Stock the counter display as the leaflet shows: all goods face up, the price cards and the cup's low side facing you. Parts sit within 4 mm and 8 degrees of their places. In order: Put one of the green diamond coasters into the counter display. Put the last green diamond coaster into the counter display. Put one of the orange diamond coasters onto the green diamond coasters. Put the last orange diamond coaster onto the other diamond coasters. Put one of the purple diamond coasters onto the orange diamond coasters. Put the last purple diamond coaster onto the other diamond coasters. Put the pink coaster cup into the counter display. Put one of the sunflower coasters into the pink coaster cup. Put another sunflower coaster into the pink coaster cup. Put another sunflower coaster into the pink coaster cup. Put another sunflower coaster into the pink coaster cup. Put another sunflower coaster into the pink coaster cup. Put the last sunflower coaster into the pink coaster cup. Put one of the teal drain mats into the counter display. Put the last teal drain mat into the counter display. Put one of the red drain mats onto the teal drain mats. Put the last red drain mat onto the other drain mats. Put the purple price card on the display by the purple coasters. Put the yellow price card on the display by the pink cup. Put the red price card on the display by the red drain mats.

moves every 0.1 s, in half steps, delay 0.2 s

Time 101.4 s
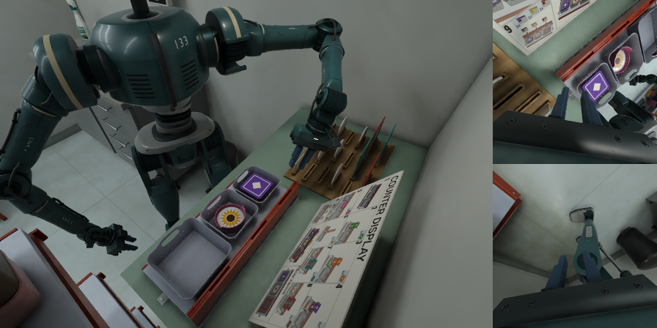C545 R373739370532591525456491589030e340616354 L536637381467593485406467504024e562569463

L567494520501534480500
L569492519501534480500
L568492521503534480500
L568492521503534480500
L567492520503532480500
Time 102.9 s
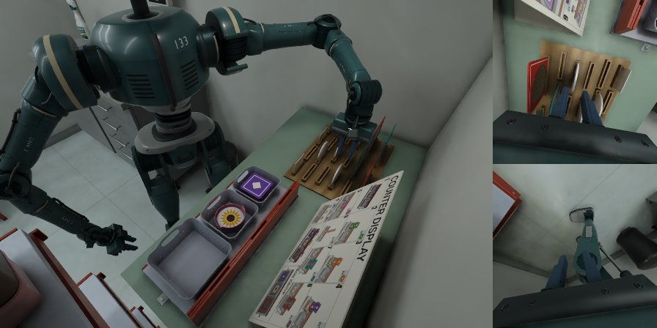C545 R373739370532591525456491589030e340616354 L573637392500600500422500562024e561567466

L500548500
L500560500500498500500
L500562500
L501558502
L501546502
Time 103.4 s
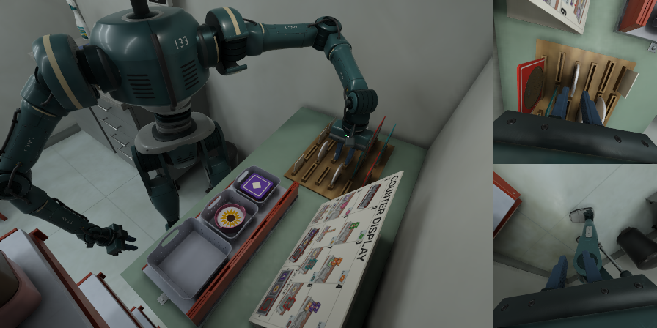C545 R373739370532591525456491589030e340616354 L573647392500600500421500561024e562569463

L500526500
L500510500
hold
hold
L500498500500500500476
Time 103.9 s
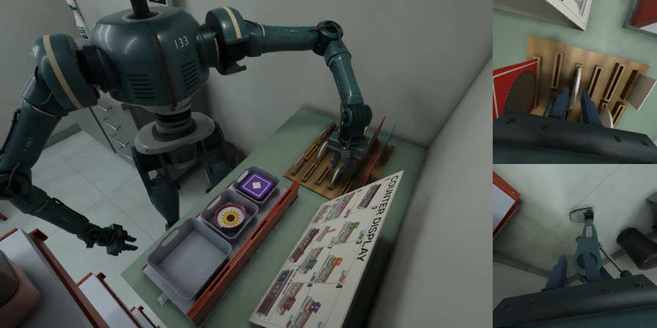C545 R373739370532591525456491589030e340616354 L573656392500600500421500561024e562571461

hold
hold
hold
hold
hold
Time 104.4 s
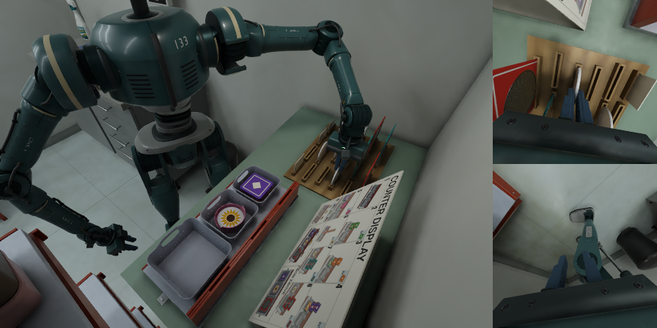C545 R373739370532591525456491589030e340616354 L573655392500600500421500561004e562571461

L498496501
L498470501
L498440501
L498412501
L493400498499496503500
L472414487498486507500
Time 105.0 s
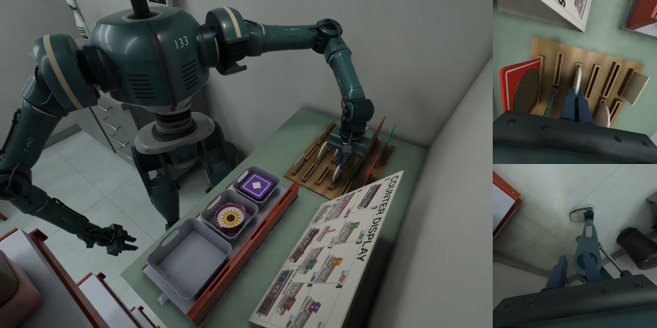C545 R373739370532591525456491589030e340616354 L573647392500600500421500561004e561568465

L448440481500478511500
L432472472499472515500
L427496470498466518500
L425510471498466518500
L425510471497466516500
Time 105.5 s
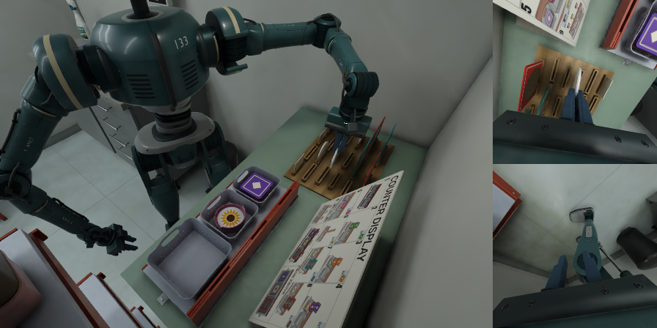C545 R373739370532591525456491589030e340616354 L562630388492600498412493546004e562567464

L425510471497466516500
L425510471496466518500e505498485
L427508470496466518500
L427506470496466518500
L427508472496468518500
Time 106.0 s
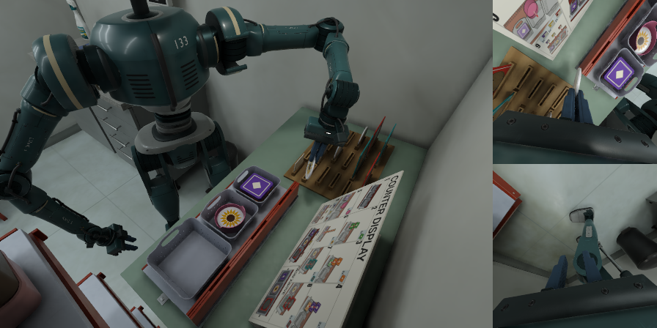C545 R373739370532591525456491589030e340616354 L542633380478597491404480517004e563568459

L427510472496468518500
L429508469496468518500
L429508469496466518500
L431506470496466518500
L432506472495468521500
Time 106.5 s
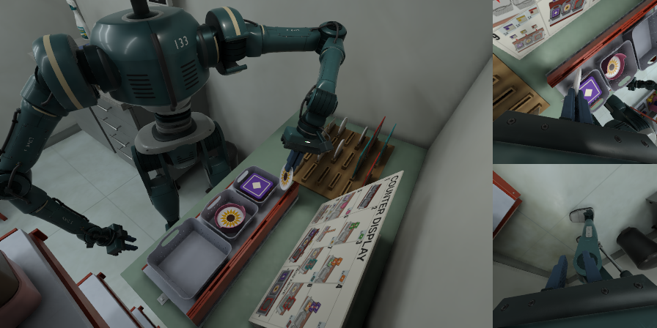C545 R373739370532591525456491589030e340616354 L522635372466592480407464489004e563570454

L431506470495468521500
L431508470494468519500e500512472
L431508470494468519500e502510471
L435506469495468521500
L435506469495468521500
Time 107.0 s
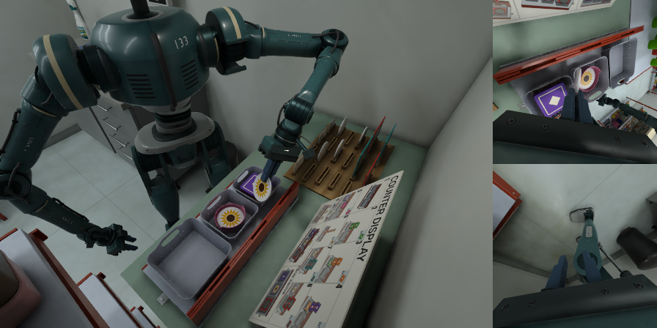C545 R373739370532591525456491589030e340616354 L504637365459584466423448465004e564574447

L436506471495468521500
L436504473494470519500
L441504473494472519500
L454504479496476517500
L468504484498482511500
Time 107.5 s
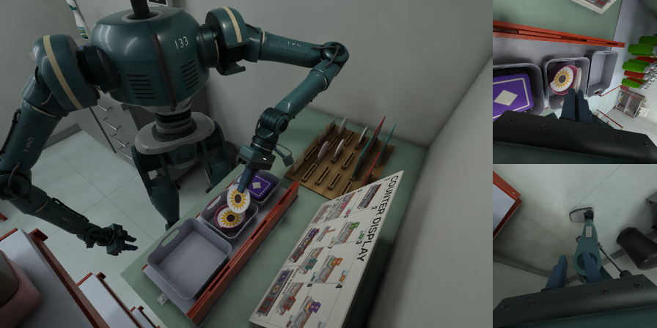C545 R373739370532591525456491589030e340616354 L487639357456575450446433449004e562583438

L484500491
L495500498
hold
hold
hold
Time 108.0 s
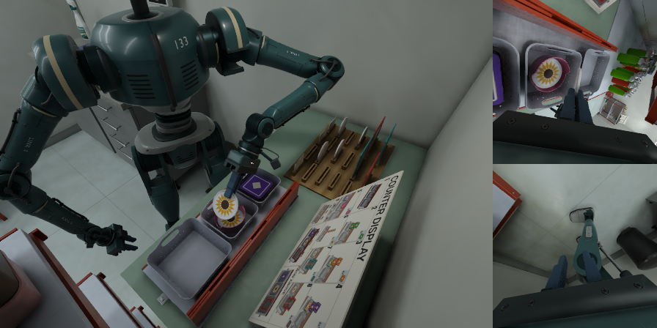C545 R373739370532591525456491589030e340616354 L481639354456571445456429444004e560588435

L500520500
L501538502
L501550502501498502500e494518502
L501550502
L501546502
L502534499
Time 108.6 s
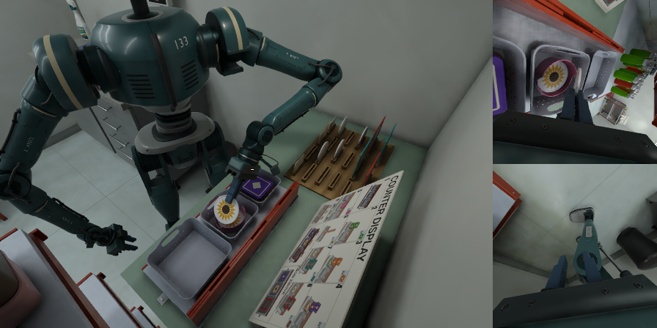C545 R373739370532591525456491589030e340616354 L481649355456571445457429444004e559592436

L500520500
hold
hold
hold
L500500500502500499510
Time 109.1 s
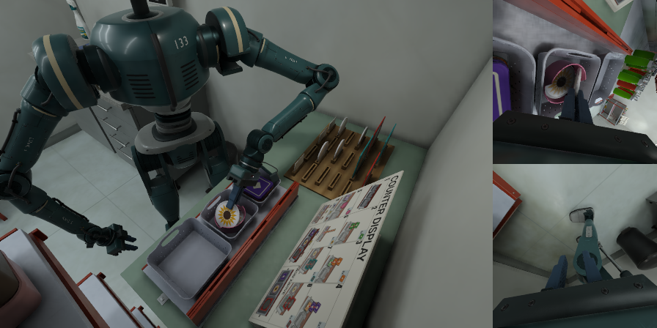C545 R373739370532591525456491589030e340616354 L481653355456570444457429444004e558594436

hold
hold
hold
L505498507
L528484534
L549466561
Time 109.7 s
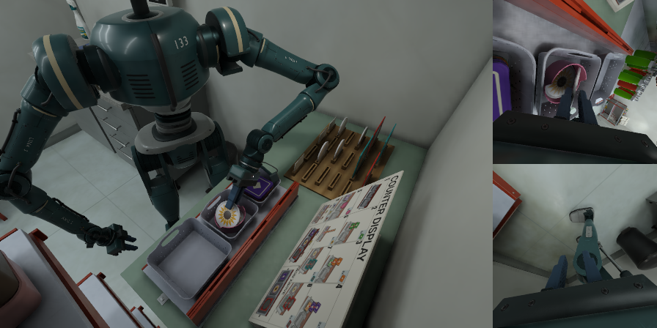C545 R373739370532591525456491589030e340616354 L481653355456571445457429444014e558594436

L542444555e522434571
L522434530
L508452510
hold
hold
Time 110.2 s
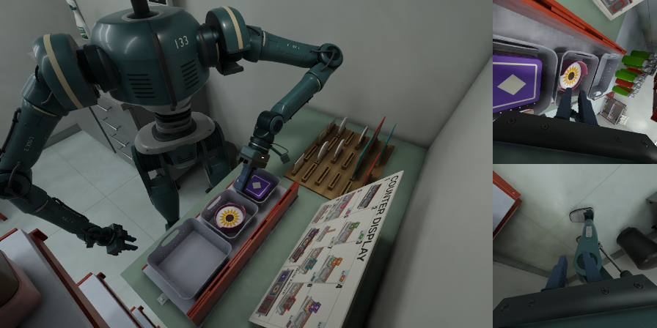C545 R373739370532591525456491589030e340616354 L489641365456571444457429444014e562581450

hold
hold
L516500513500510496510
L534500528500520489500
L549500539503528484500
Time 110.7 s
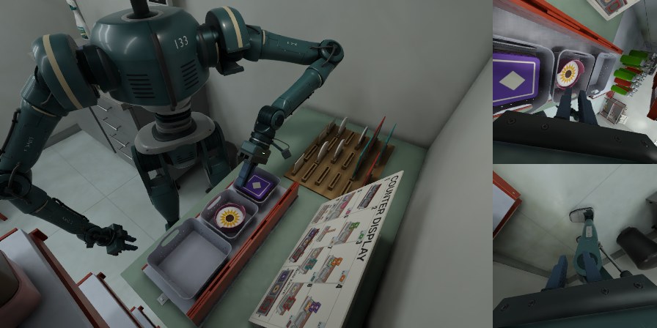C545 R373739370532591525456491589030e340616354 L490641366456572446455430445016e562580451

L555502543504532482500
L557502545503534480500
L561502548501536480500
L559500548502536482500
L561500548503536480500
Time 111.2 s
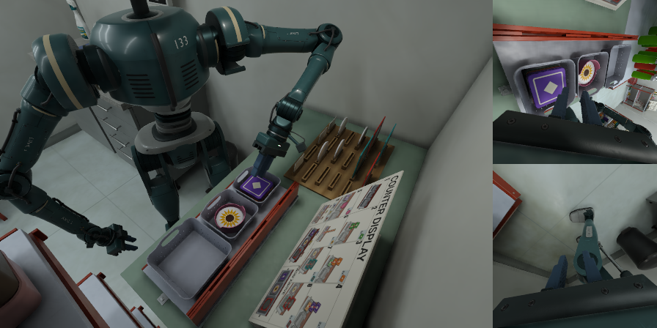C545 R373739370532591525456491589030e340616354 L505641377455580460430440460024e561571464

L560500546503536480500
L560500546503534480500
L560500546503534480500
L563500547503534480500
L564500546503534480500
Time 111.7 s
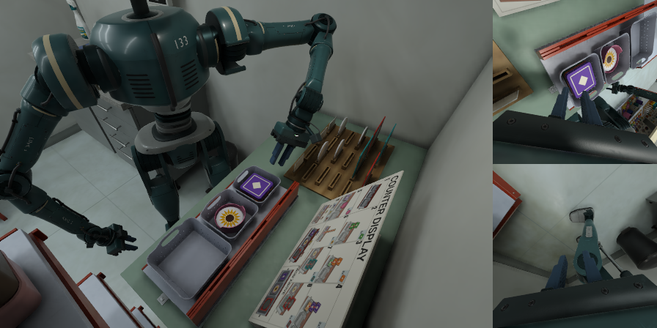C545 R373739370532591525456491589030e340616354 L521641390460588475412455484024e558567474

L563502547503534480500
L563502547503534480500
L562500545503534480500
L564500544503534480500e489496523
L564500544503534480500e489498523
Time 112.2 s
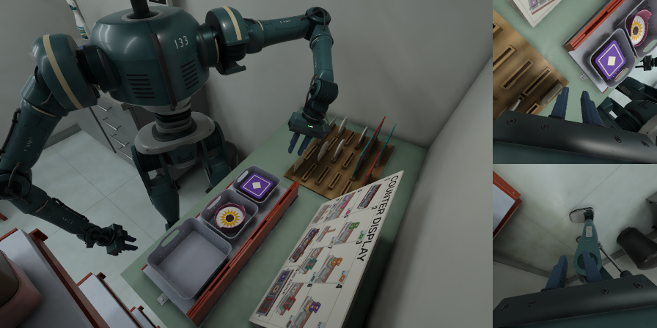C545 R373739370532591525456491589030e340616354 L538641402471595488405473512024e555565481

L564500544504534482500e488498524
L564498546503534480500e488496524
L564498544503534480500e485496523
L566500544503534480500e485496523
L563500543503534480500
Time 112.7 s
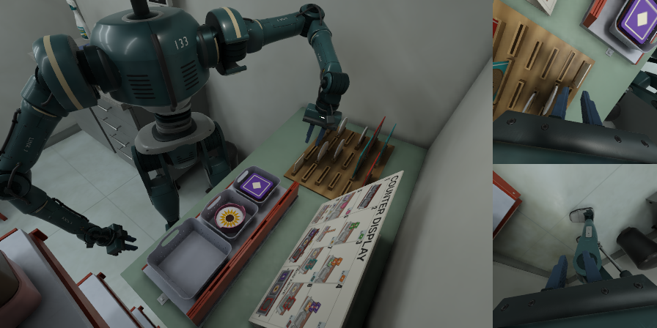C545 R373739370532591525456491589030e340616354 L555641414486599496410489542024e551564488

L557502538504530482500
L540518528501522487500
L523532517502512493500
L511526507
hold
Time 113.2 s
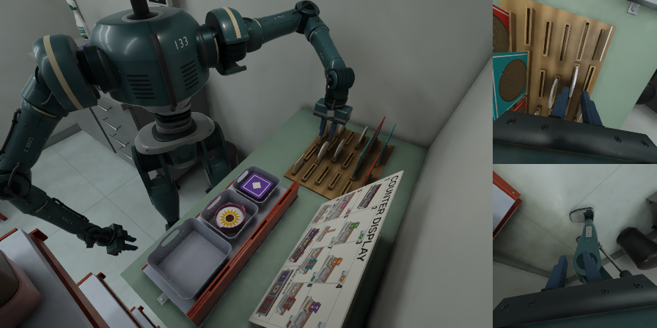C545 R373739370532591525456491589030e340616354 L568644422499600500421500561024e549562491

hold
hold
L500500500
L500504500
L500522500500502500500
L500540500
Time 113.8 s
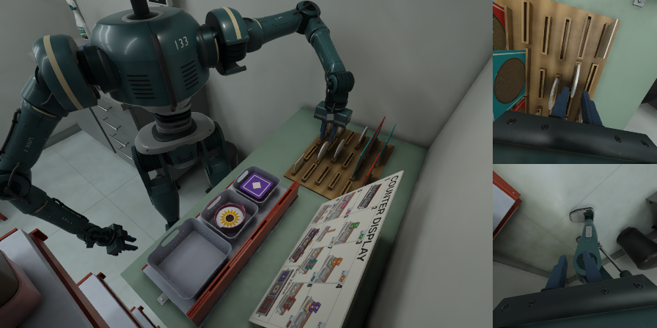C545 R373739370532591525456491589030e340616354 L568646423500600500421500561024e549563490

L500546500498500501500
L498540501498500501500
L500524500
hold
hold
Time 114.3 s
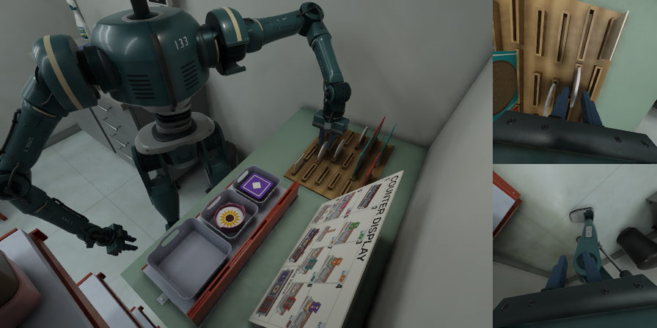C545 R373739370532591525456491589030e340616354 L568655423499600500422500562024e551563487

hold
hold
L500500500500500500476
hold
hold
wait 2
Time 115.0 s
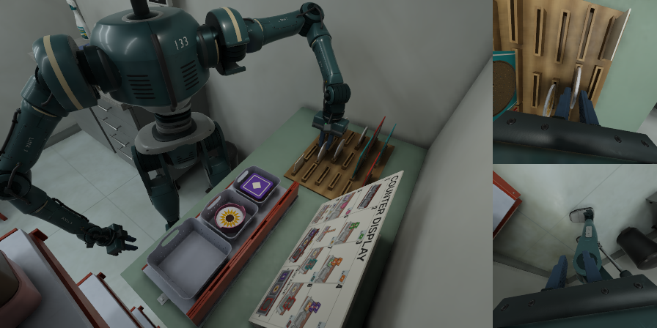C545 R373739370532591525456491589030e340616354 L568655423499600499422500562008e551563487

hold
L500494500
L500468500
L498438501
L496412500e479498534
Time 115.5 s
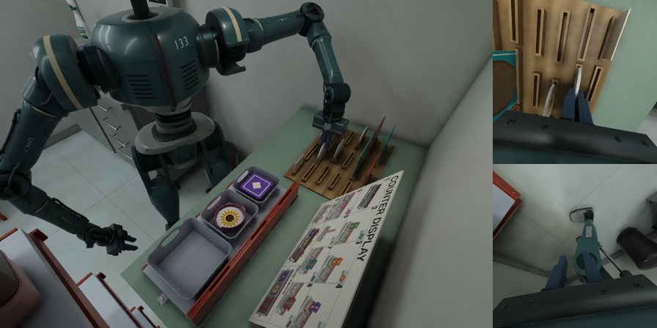C545 R373739370532591525456491589030e340616354 L568653422499600499422500562004e551563488

L492402495501496502500
L473416480498486507500
L451440465500476511500
L437472451499470513500
L431496447497466516500
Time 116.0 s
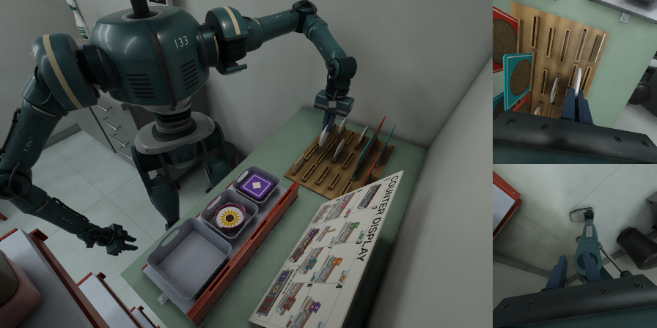C545 R373739370532591525456491589030e340616354 L562631419496600498416497554004e548563492

L428508446498466518500
L428510446497466516500
L428508446497466516500
L429508448496466517500
L431508447496466517500
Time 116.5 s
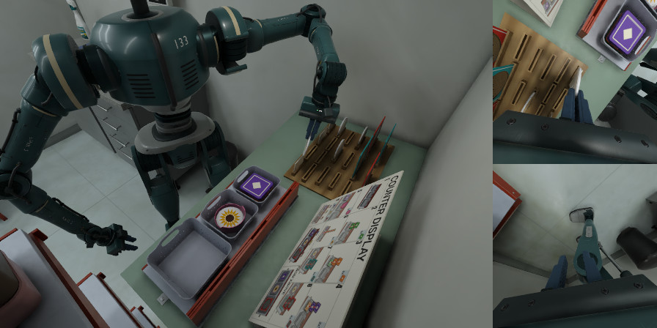C545 R373739370532591525456491589030e340616354 L544632405483598494405485526004e554564483

L430508445496466518500
L430508445496466518500
L431508447496466518500
L433506448496466518500
L433506448496466518500
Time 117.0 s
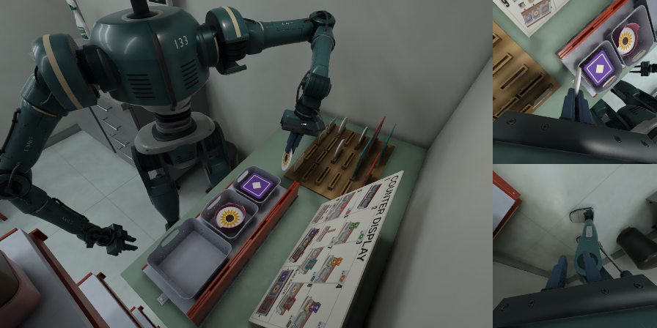C545 R373739370532591525456491589030e340616354 L525634390471594484405470497004e559567471

L435506447494466519500
L435506447495468521500
L435506447495468521500e511510449
L435504447495468521500e507514446
L437504447493468520500e504520447
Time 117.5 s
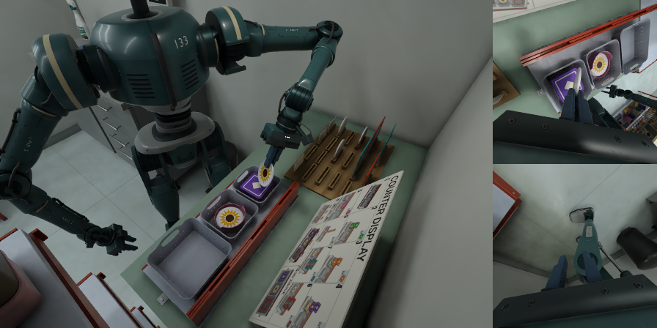C545 R373739371532591525456491589030e340616354 L507636377461587471417453471004e563571459

L438506449493468520500e502526448
L440506450493468520500
L440504448495468521500
L440504450495468521500
L444504455494470519500
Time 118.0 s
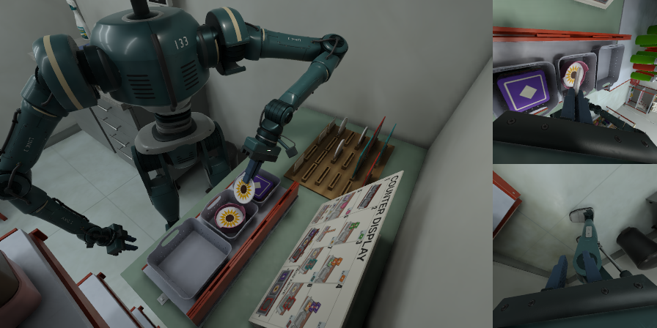C545 R373739370532591525456491589030e340616354 L491637363457578455438438452004e563578444

L456502463495476515500
L470502473495482510500
L486502486498490507500
hold
L500500500
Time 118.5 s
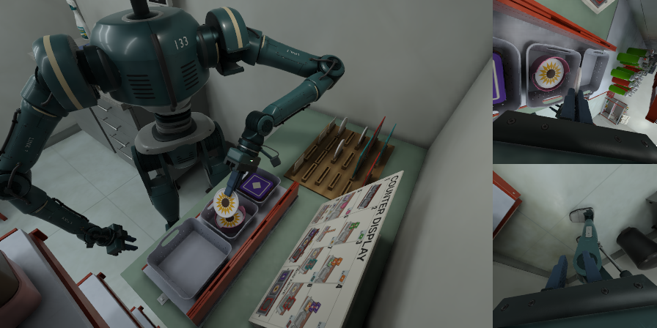C545 R373739370532591525456491589030e340616354 L480638354457571444456429444004e560588436

hold
L500502500
L500518500
L501538502e496510500
L501548502
L503550501
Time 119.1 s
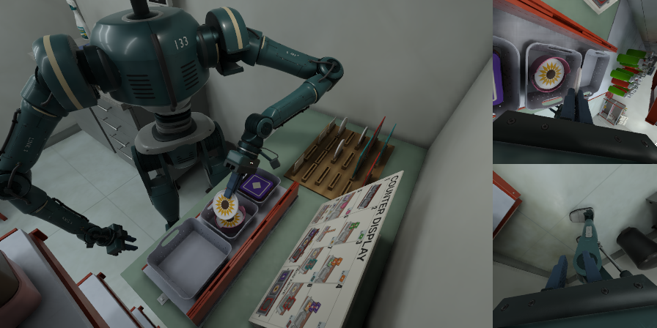C545 R373739370532591525456491589030e340616354 L480642354457571444457429444004e560590436

L501546502
L501534502
L500520500502500499500
hold
hold
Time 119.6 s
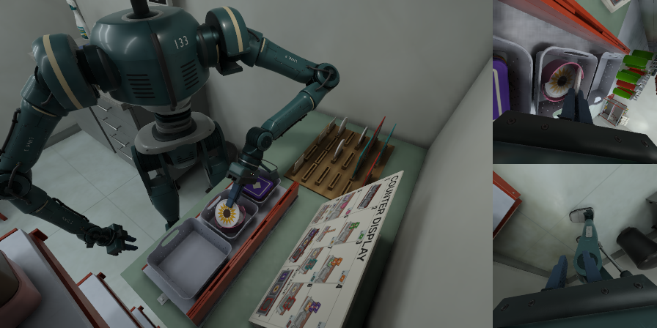C545 R373739370532591525456491589030e340616354 L481652355457571444457429444004e558594436

hold
L502500499500500500510
hold
L500500500
hold
L513490518
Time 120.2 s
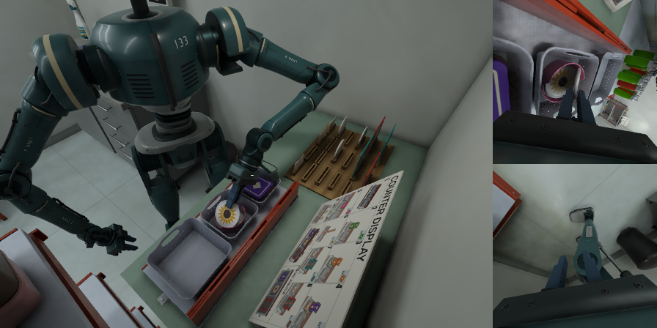C545 R373739370532591525456491589030e340616354 L481652354457571444457429444014e558594436

L541476551
L549454563
L534434545e517436556
L513440518
L501470504
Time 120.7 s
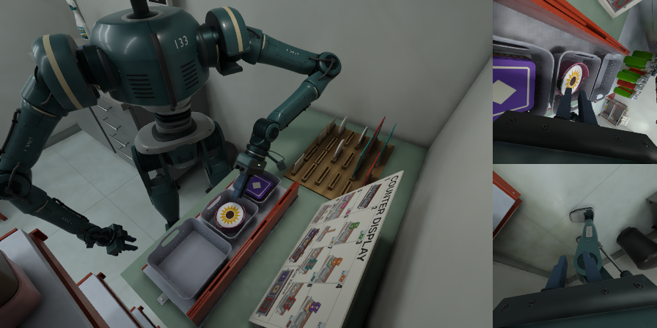C545 R373739370532591525456491589030e340616354 L488645364457571444457429444014e562584449

hold
L500500500
hold
hold
L520500514500510496510
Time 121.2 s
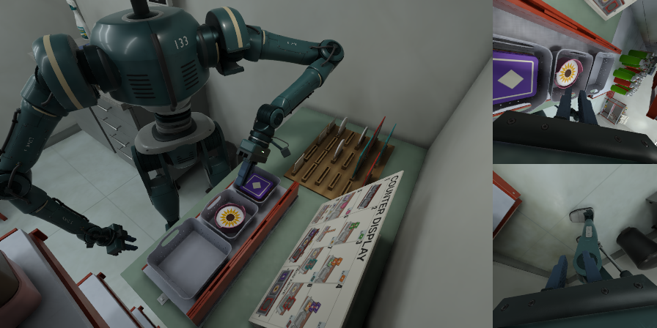C545 R373739370532591525456491589030e340616354 L489639365457571444457430444014e562581450

L543500529502520489500
L560502539503528484500
L568504545504532482500
L571502548504534482500
L572500550504536482500
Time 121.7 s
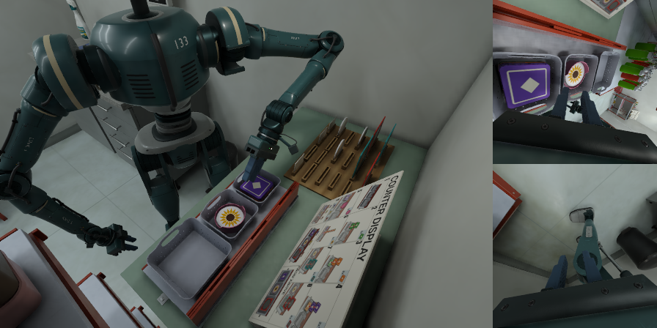C545 R373739370532591525456491589030e340616354 L499640372455576452443435451024e562573460

L572500550501536480500
L571502548501536480500
L572502550503536480500
L574502549503536480500
L576502548503534480500
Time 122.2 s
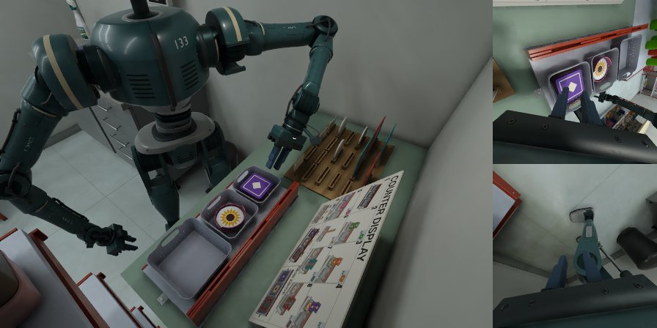C545 R373739370532591525456491589030e340616354 L518640384457584467420448472024e559568473

L576502548503534480500
L576502548503534480500
L576502548503534480500
L576502548503534480500
L575502546503534480500
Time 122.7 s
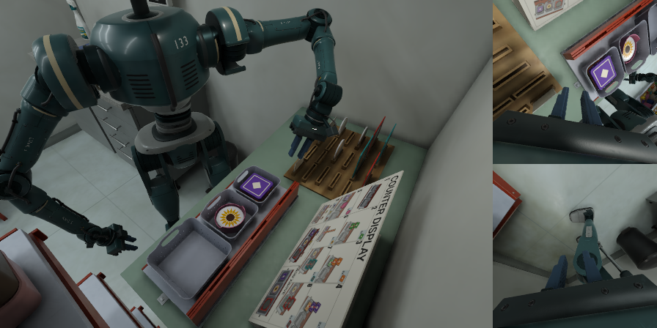C545 R373739370532591525456491589030e340616354 L538640397465592482407464498024e556565480

L576502548505534479500
L577500546503534480500e491502516
L578500548503534480500e492502518
L578500548504534482500e493498515
L577500546503534480500e492496514
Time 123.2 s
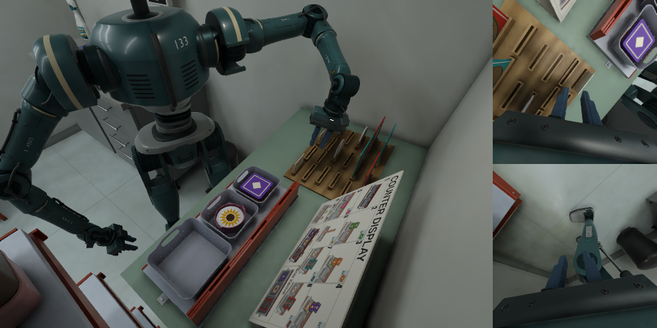C545 R373740371532591525456491589030e340616353 L559641410479597493406481528024e553564485

L577500546503534480500
L574500545503534480500
L571504542504530482500
L549520528501520487500
L527532515502512493500
